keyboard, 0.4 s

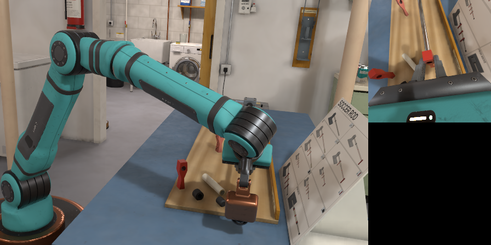R 181 365 848, 15 67 73, 98 0 -20, 22. Camera 1264, 2 29 96, 100 -6 0

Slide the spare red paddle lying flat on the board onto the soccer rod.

> d2 r1 w9 q1 x22
